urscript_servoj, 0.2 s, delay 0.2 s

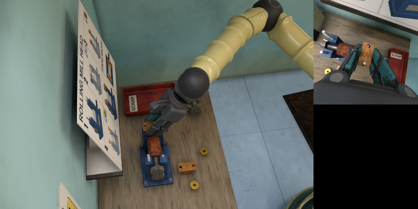R joints 149 78 48 111 -97 -81 -130, 691 -558 189, 48 -16 -86, -34 -94 -1, 30. Torso joints 416. Camera 898 -49 1143, -22 -51 -84, -89 45 -4
servoj([2.5987, 1.3656, 0.8413, 1.9402, -1.6961, -1.4216, -2.2722])
rq_move(186)
set_torso([0.416])

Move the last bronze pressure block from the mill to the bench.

servoj([2.6551, 1.3287, 0.8658, 1.9026, -1.6358, -1.4812, -2.2947])
rq_move(208)
